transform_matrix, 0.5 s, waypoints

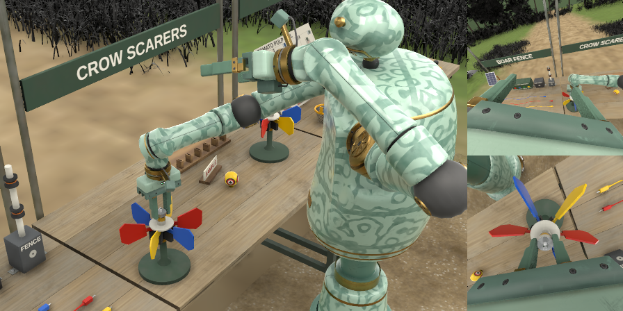R 542 -43 198, 0 0 -100, 75 66 0, 29. L 348 258 735, 84 -45 -32, -55 -73 -42, 110. Base. Camera 299 1385 1221, 3 -86 -51, -100 -3 0
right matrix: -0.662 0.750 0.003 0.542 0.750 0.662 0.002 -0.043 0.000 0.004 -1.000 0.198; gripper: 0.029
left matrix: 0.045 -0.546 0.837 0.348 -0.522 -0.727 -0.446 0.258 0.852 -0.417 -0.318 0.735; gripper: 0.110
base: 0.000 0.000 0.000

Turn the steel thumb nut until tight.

right matrix: -0.654 0.757 0.002 0.542 0.757 0.654 0.003 -0.044 0.001 0.004 -1.000 0.198; gripper: 0.049
left matrix: 0.045 -0.546 0.837 0.348 -0.523 -0.726 -0.446 0.257 0.851 -0.418 -0.318 0.736
